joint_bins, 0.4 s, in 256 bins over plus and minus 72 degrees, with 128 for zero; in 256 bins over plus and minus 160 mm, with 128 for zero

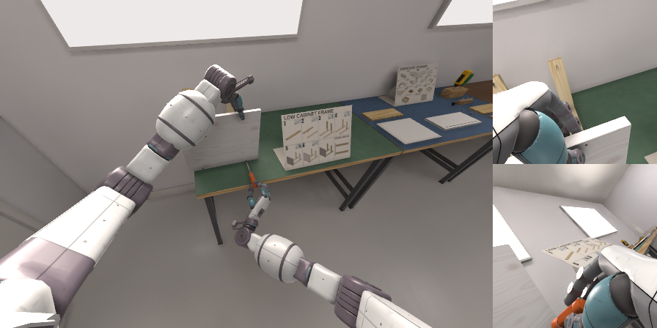R joints 31 15 -68 72 96 82 4, 673 -17 811, 96 27 1, 24 -86 45, 11, tips 21 44 152, 35 74 154, 8 78 154. L joints 64 21 -41 88 28 -82 62, 860 53 1107, 11 -33 -94, -95 -30 -1, 12, tips 22 -45 152, 33 -78 154, 9 -78 154. Torso joints 554. Base. Head 2 46. Camera 126 3 1536, 70 3 -72, 4 -100 0

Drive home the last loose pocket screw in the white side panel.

123 128 136 139 143 121 137 0 128 128 128 128 128 128 128 129 128 128 128 128 128 128 128 128 0 128 128 128 128 128 128 128 128 128 128 128 128 128 128 128
